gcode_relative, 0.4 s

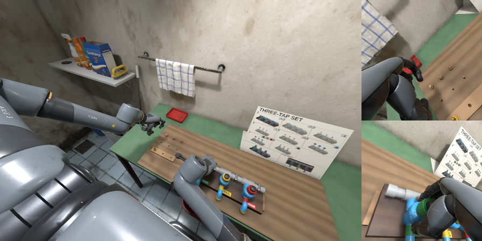R 409 69 102, 0 0 -100, 93 -36 0, 35, tips 16 19 123, 26 72 125, 6 70 124, -13 42 58. L 455 386 181, 1 0 -100, -99 16 -1, 22, tips 18 -20 108, 26 -73 109, 6 -44 75, -13 -40 66. Base. Camera 122 40 703, 63 35 -69, 48 -88 0

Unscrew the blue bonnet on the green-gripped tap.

T1 G91 G1 X0.6 Y0.6 Z0.0 A-0.1 B-0.1 C16.6 S20.6
T1 M100 (thumb) 0.4 -2.7 1.0
T1 M100 (index) 0.0 1.1 0.1
T1 M100 (ring) -0.2 0.4 -1.3
T2 G91 G1 X0.0 Y0.0 Z0.0 A0.0 B0.0 C0.0 S21.8
